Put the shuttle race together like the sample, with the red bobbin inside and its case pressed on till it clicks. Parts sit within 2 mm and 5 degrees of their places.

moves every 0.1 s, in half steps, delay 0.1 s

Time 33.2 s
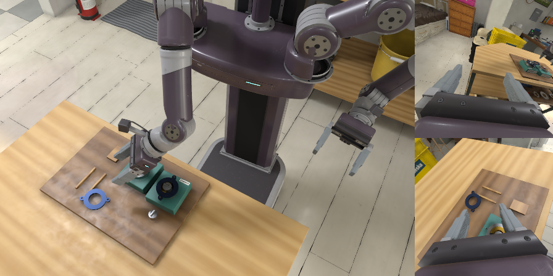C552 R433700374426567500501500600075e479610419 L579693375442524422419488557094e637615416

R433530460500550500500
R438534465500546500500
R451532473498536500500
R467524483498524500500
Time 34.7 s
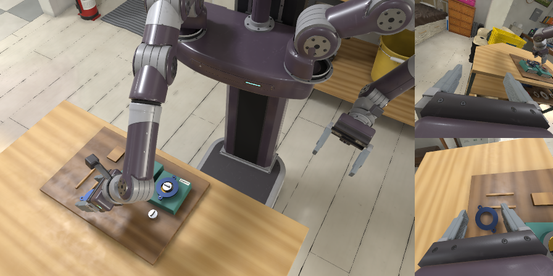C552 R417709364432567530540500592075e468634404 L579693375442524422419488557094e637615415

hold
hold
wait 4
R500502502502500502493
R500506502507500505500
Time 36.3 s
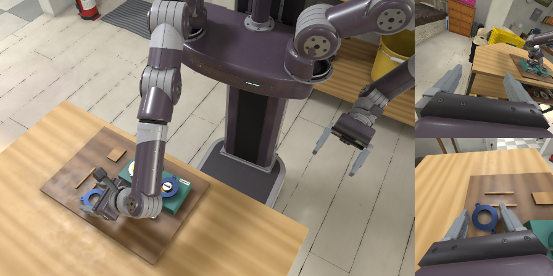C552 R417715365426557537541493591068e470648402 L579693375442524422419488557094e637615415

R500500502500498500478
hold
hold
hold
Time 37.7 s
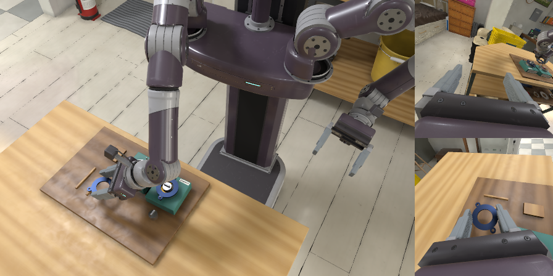C552 R427704370420560508507496600055e477620413 L579693375442524422419488557094e637615415

R548476533499452494500
R547486531497452494500
R547494529499450492500
R547498529499450492500
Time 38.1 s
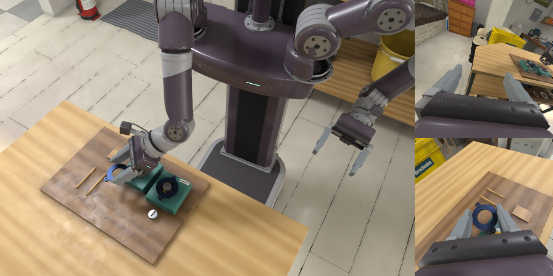C552 R438701377426563478470498595055e481607427 L579693375442524422419488557094e637615415

R545500527501456492500
R538502524501462494500
R527502516501472496500
R515500508499482496500
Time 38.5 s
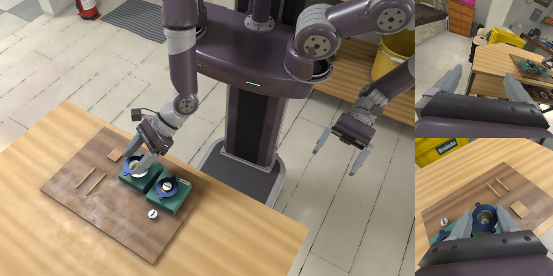C552 R446701382438566459444500583055e482602439 L579693376442524422419488557094e637615415

R507500503500492498500
hold
hold
hold
hold
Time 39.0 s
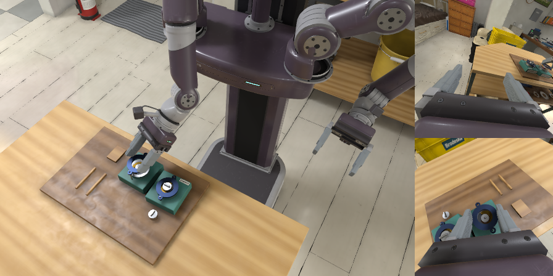C552 R447701382440567456441500581055e482602440 L579693375442524422419488557094e637615415

hold
hold
hold
R498498500
R496498499
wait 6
R500502500
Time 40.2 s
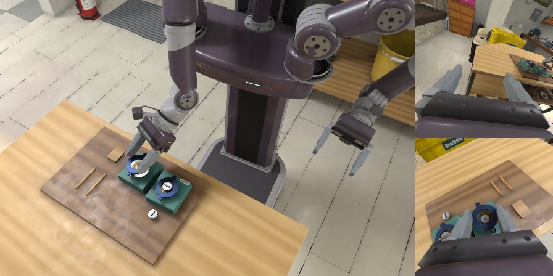C552 R447701382440567456442500581055e482602440 L579693375442524422419488557094e637615415

R502506500
R502508502e502506490
R500508502e502502486
R498506500e502500486 Le500500500
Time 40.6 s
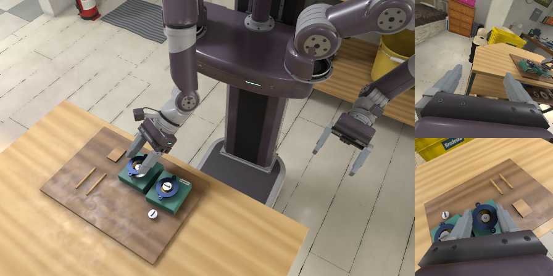C552 R448703382440567457442500581055e482602438 L579693375442524422419488557094e637615415

R498506500e500502488 Le496500501
R498508502e500504490
R498506502
R498506502
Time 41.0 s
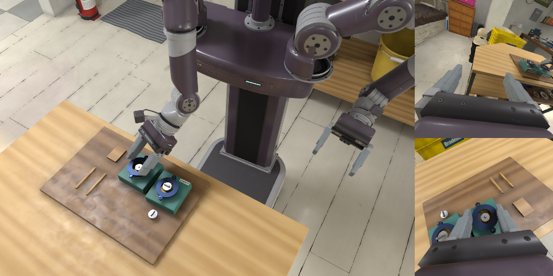C552 R448704382440567457442500581055e482603436 L579693375442524422419488557094e636615416

R498508500
R500506500
hold
hold
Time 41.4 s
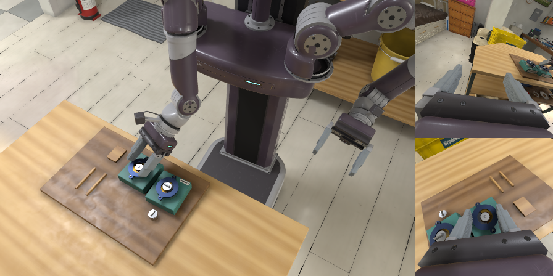C552 R448706382440567457442500581055e482604435 L579693375442524422419488557094e636615416

hold
R498500500500502500512
hold
R498500500500500498500
R498500502
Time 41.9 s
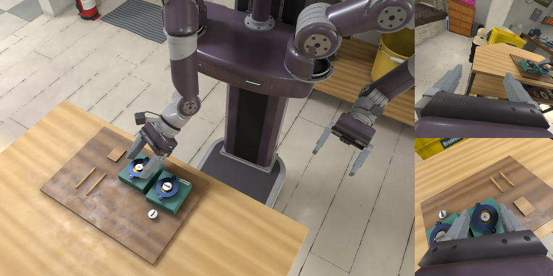C552 R448706382439567457442500582067e482604435 L579693375442524422419488557094e636615415

R498498502
R498492502
R500482498500498500500
R502472490502496498500
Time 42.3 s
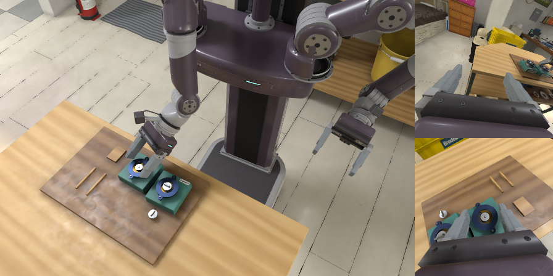C552 R448704382440567456441500581067e482603436 L579693375442524422419488557094e636615415

R510470470503490495500
R518476445507482493500
R527490425511474490478
R532506408512468486500
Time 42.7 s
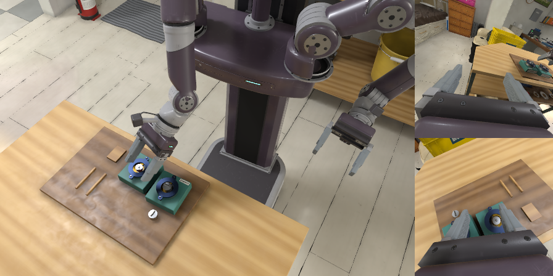C552 R452699371449572453432499573062e481598433 L579693376442524422419488557094e636615416

R534520406512466486500
R531530414510468488500
R526532431509474491500
R515526455505482495500
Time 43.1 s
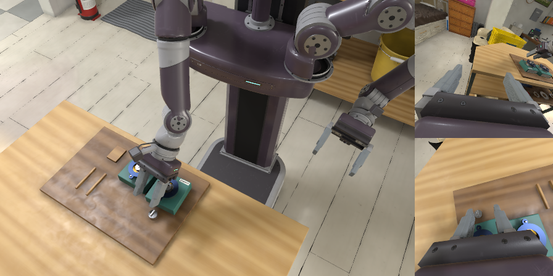C552 R458705352466580450417500556045e480603421 L579693375442524422419488557094e636615416

R508514476502490498500
R503504493500496498500
hold
hold
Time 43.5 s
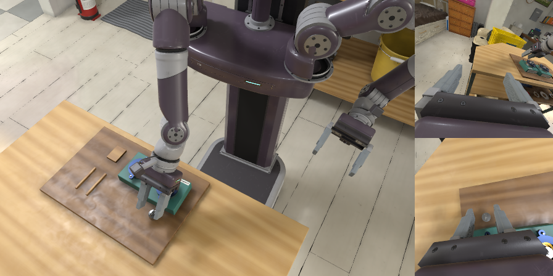C552 R459707349469581450415500552045e479604419 L579693375442524422419488557094e636615416

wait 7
R500498502
hold
hold
R498500502
hold
hold
hold
hold
R498506502500500500476
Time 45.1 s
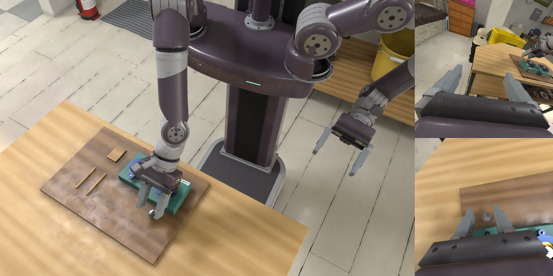C552 R459707349469581450415500553045e479604419 L579693375442524422419488557094e636615416

R498514502
R496522503
R496524501
R498518502
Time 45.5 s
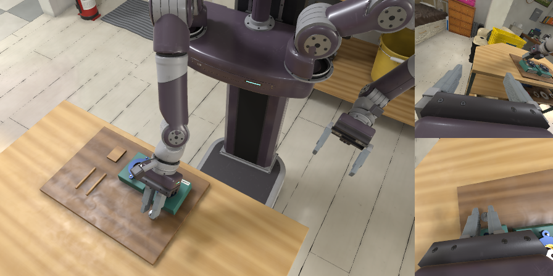C552 R459712350469581450415500553021e479608418 L579693375442524422419488557094e636615416

R500510502
hold
hold
R498500502500502500480
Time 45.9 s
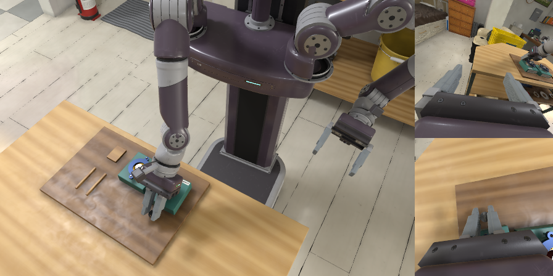C552 R459713350469581450415500553021e479610418 L579693375442524422419488557094e636615416

hold
hold
hold
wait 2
R498494502502498500500
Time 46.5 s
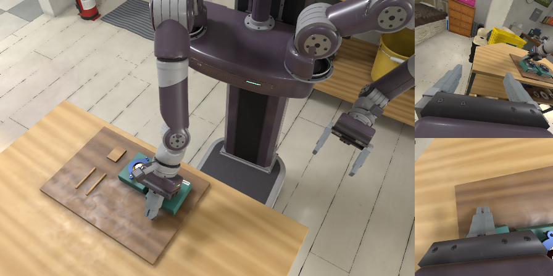C552 R459713350468581450415500553003e479610418 L579693375442524422419488557094e636615416

R498484502502496500500
R497466507502490498500
R496454513502482498500
R495450519504470497500
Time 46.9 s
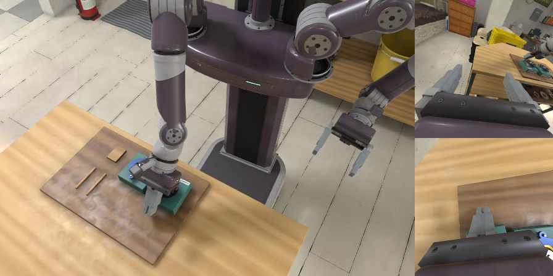C552 R459707351473582449411500546003e477604421 L579693375442524422419488557094e636615415

R494454523506462497500
R492466530508456497500
R493480533510450496500
R491492534510448498500
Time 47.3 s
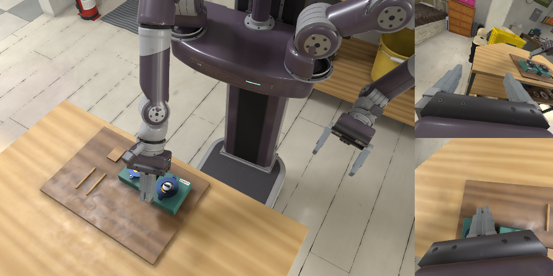C552 R458700357492585448401500516003e472598431 L579693375442524422419488557094e636615415

R491498534510450498500
R493500533510450498500e478512526 Le502500500
R493500533508450501500
R491498536509450503500
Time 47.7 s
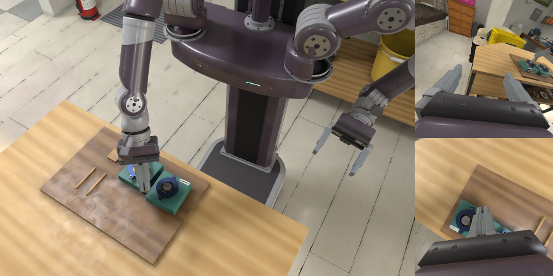C552 R456699364510588454402500478003e467600437 L579693375442524422419488557094e637615415

R491496536509450503500
R493500535509450503500
R493500535509450503500
R492500538509450505500
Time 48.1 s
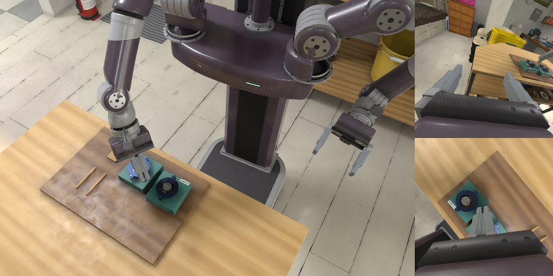C552 R455699372523591466417500444003e463600438 L579693375442524422419488557094e637615415

R492500538507452505500
R493500533505456505500
R492498530505460505500
R495498521505472503500
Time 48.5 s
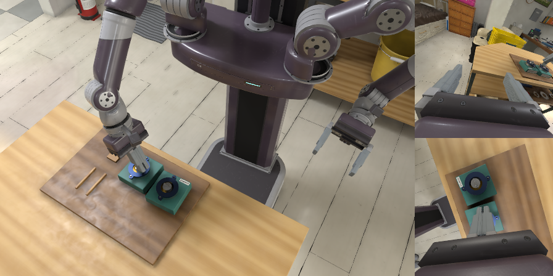C552 R454699379529593479441500419003e461600437 L579693375442524422419488557094e637615415

R498500512502484502500
R499500506
R499500504500498500500
R498498502
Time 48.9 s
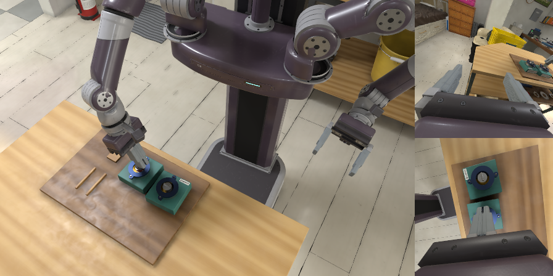C552 R453699381530594482447500415003e461600437 L579693375442524422419488557094e637615415

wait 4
R498506502
R497512505
R496510503
R498508502
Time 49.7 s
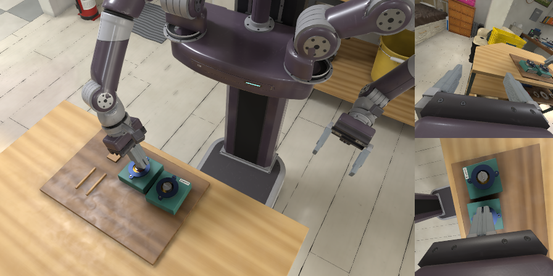C552 R453701381530594482447500415003e460601437 L579693375442524422419488557094e637615415

R496504503
R495502505
R493500505
R493500505
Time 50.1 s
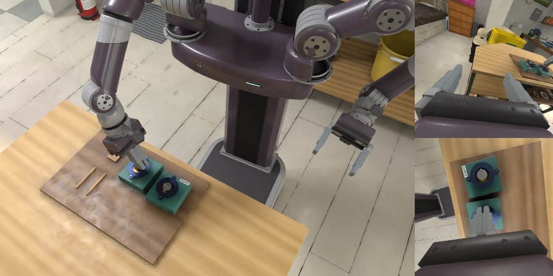C552 R453702381530594482447500415003e460601437 L579693375442524422419488557094e637615415

R495500505497498496500
R496500503493498491500
R494500503490500485500
R494498503489500481500
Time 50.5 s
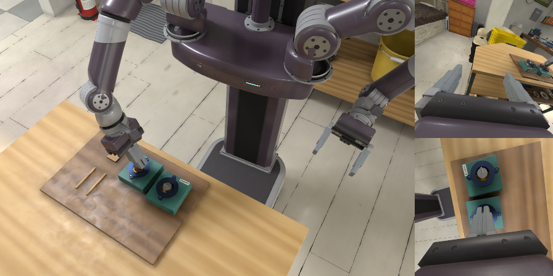C552 R452702382534592479448500415003e457602438 L579693375442524422419488557094e637615415

R494498503487500480500e474512504
R495500505487502480500
R496500503489502483500e475506498 Le498500500
R500500500494500489500
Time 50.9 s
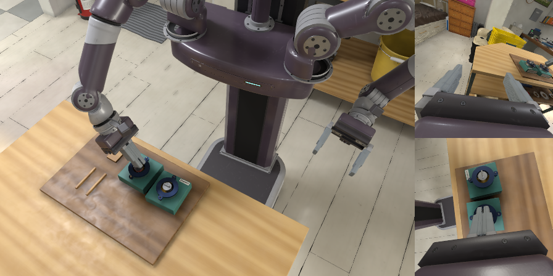C552 R451702382547583470447500415003e452605438 L579693375442524422419488557094e637615415

R500500500497500494500
R500498502498500498500
hold
hold
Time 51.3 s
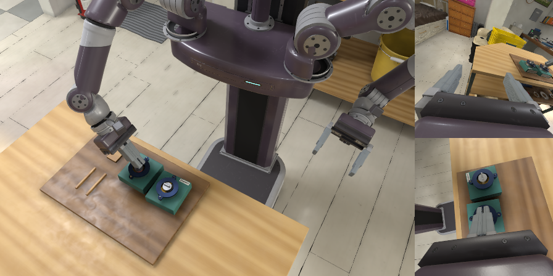C552 R451702382550581468447499415003e451605438 L579693375442524422419488557094e636615415

hold
R498500500
hold
hold
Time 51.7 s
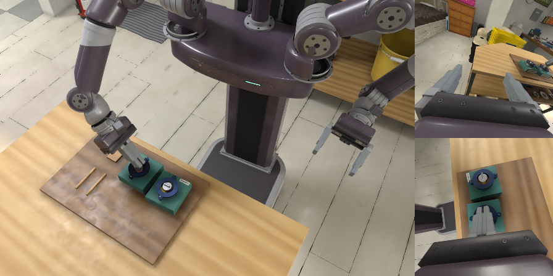C552 R451702382550581468447499415003e451605438 L579693375442524422419488557094e636615415

R498502502
R498504502
R500506500
R500504500
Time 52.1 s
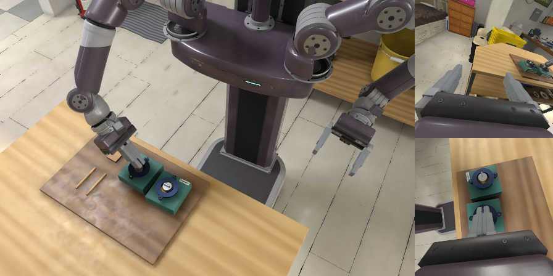C552 R451703382550581469447500415003e451606437 L579693375442524422419488557094e636615415

Re490492487
Re490492487
hold
hold
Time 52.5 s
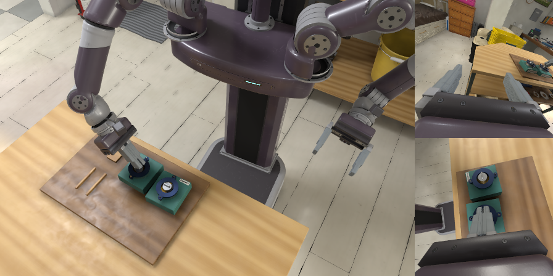C552 R451703382550581468447499415003e450605436 L579693375442524422419488557094e636615415

R500504502
hold
hold
R498502502
R498498502
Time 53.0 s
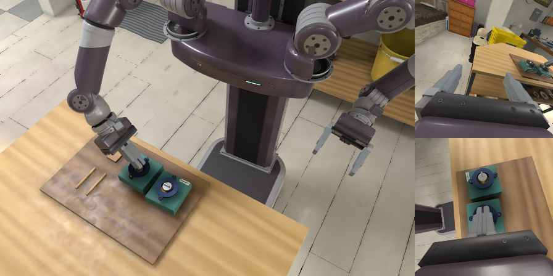C552 R451703382550581468447499415003e450605437 L579693375442524422419488557094e636615415

hold
R500498500
R500502500
R500506502
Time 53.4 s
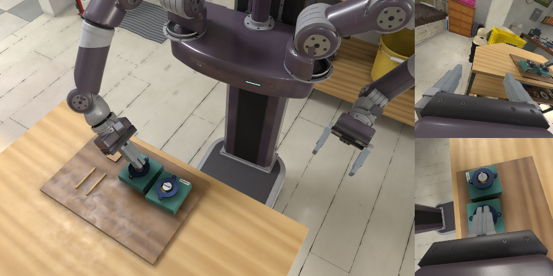C552 R451703382550581469447499415003e450605436 L579693375442524422419488557094e636615415

R500506502
hold
hold
R500502502
R498498502
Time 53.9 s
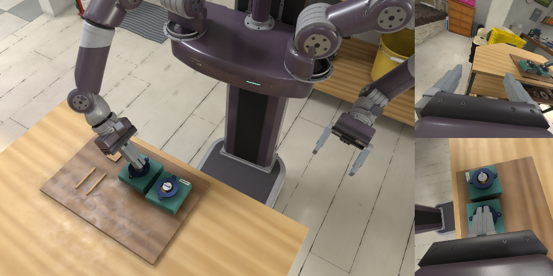C552 R451703382550581468447499415003e450605436 L579693375442524422419488557094e636615415

hold
R500498502
R502502502
R500506502
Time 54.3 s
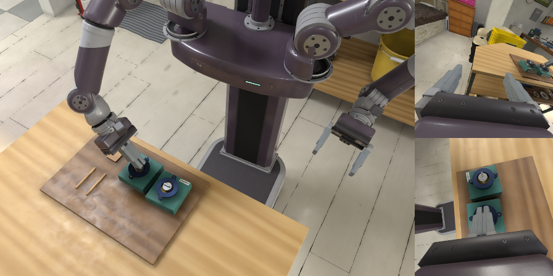C552 R451703382550581469447499415003e450605436 L579693375442524422419488557094e636615415

hold
hold
hold
R500502500
R500504500
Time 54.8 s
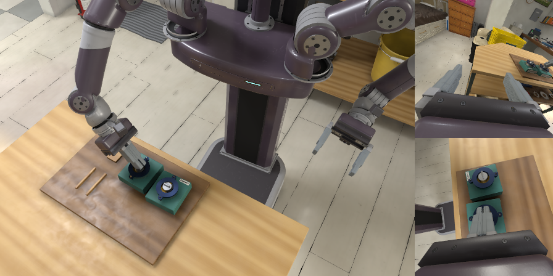C552 R451704382550581468447499415003e450605436 L579693375442524422419488557094e636615415

R500508500
R500512500
R502514500
R502516500
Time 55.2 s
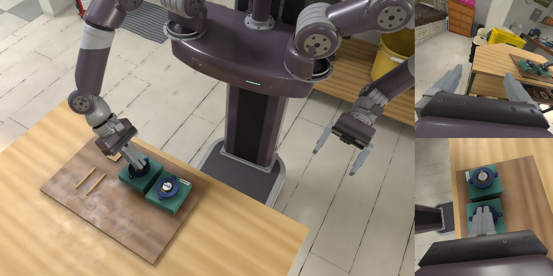C552 R451704382550581468447499415003e450606436 L579693376442524422419488557094e636615415

hold
hold
hold
R502510500
R500504500
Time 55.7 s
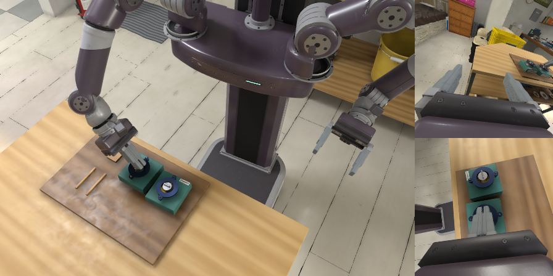C552 R451704382550581468447499415003e450606436 L579693376442524422419488557094e636615415

hold
R500504500500500500513
hold
hold
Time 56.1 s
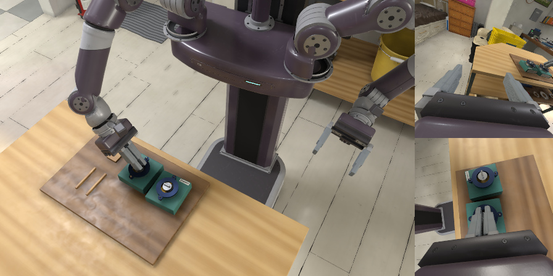C552 R451704382550581468447499415016e450606436 L579693376442524422419488557094e636615415

R502504502
R502502502
R502498502
R500490502
R493474505
R485462510
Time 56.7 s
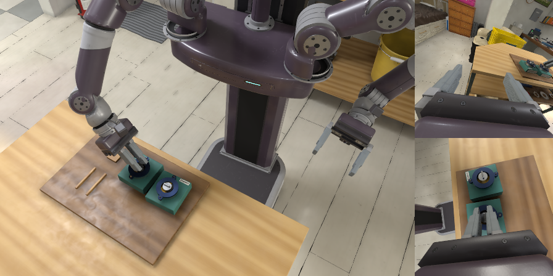C552 R451702382550581468447499415016e450604437 L579693375442524422419488557094e636615415

R471454519
R456450527502500500540
R446448533502498500540
R446452533500498498540
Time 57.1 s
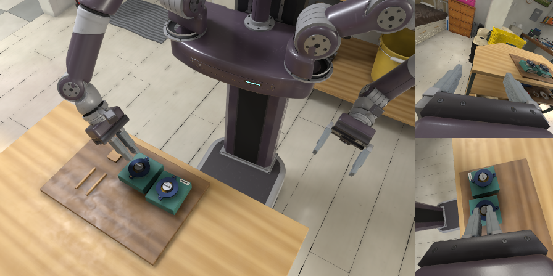C552 R444692387549581469447500415037e448596441 L579693375442524422419488557094e636615415

R459466525500500498518
R474480516
R487490508
hold
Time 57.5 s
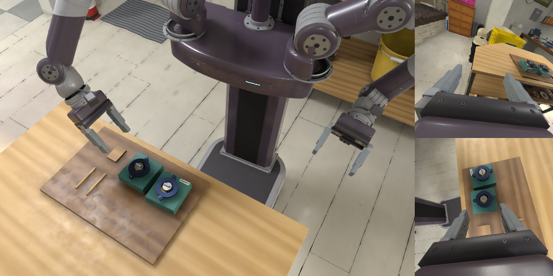C552 R437686391550581468447500415070e442589441 L578693375442524422419488557094e636615415

hold
R500498502
hold
hold
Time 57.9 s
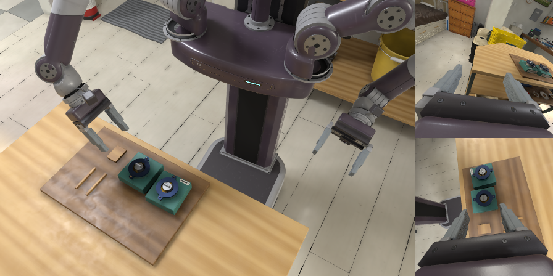C552 R437686391550581469447500415070e442589441 L579693375442524422419488557094e636615415

hold
hold
hold
hold
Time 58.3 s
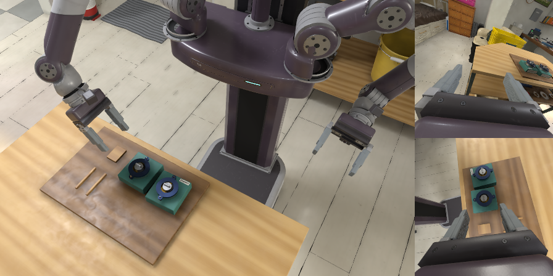C552 R437686391550581469447500415070e442589441 L579693375442524422419488557094e636615415

done
